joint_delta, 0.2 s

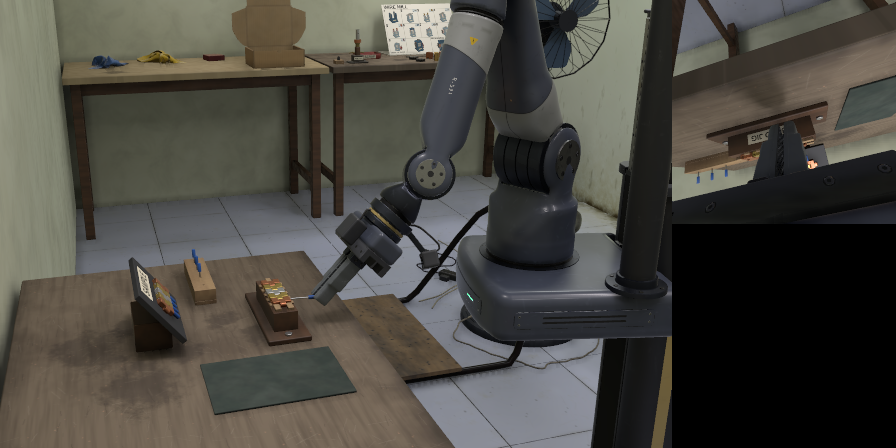R joints -39 30 126 -133 24 -26, 416 203 42, 67 16 -72, -24 97 0, 4. Torso joints 455. Camera 454 1231 490, -5 -95 -32, -100 6 0

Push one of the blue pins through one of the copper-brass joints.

R502503494502497496497
